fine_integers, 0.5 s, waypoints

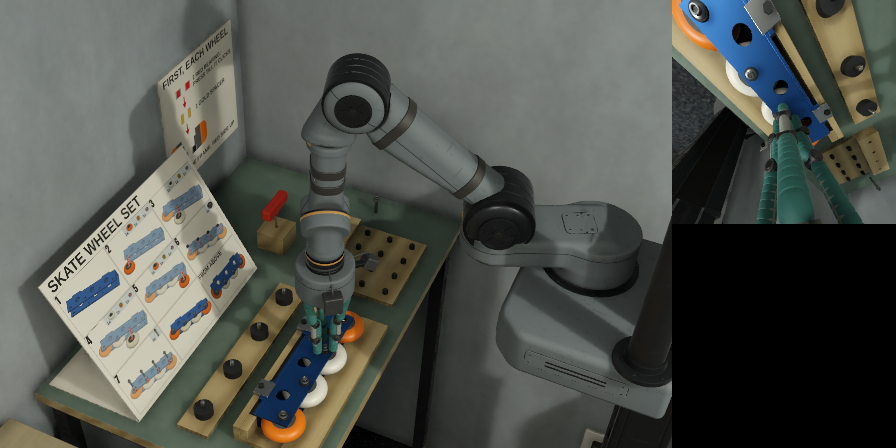R 454 148 67, 0 -1 -100, 99 15 0, 17. Base. Camera -27 1135 1304, 32 -68 -66, -90 -43 1
45422,14812,6650,20486,23736,-31,1734,0,0,0

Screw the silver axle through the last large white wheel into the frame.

45317,14690,6523,5966,30774,-110,1338,3,-1,0
